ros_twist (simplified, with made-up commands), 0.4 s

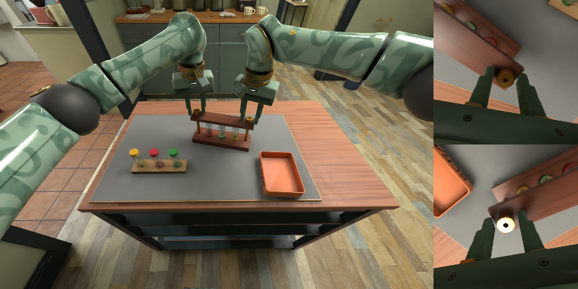R 609 -65 918, 0 0 -100, 36 93 0, 34. L 635 107 917, 0 0 -100, -26 96 0, 33. Camera 207 6 1234, 66 5 -75, 8 -100 0

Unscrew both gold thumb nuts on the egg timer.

right_twist: {linear: {x: 0.001, y: 0.001, z: 0.000}, angular: {x: 0.00, y: 0.01, z: -2.08}}
right_gripper: {position: 0.034}
left_twist: {linear: {x: 0.001, y: 0.000, z: 0.001}, angular: {x: 0.00, y: 0.01, z: -2.10}}
left_gripper: {position: 0.033}
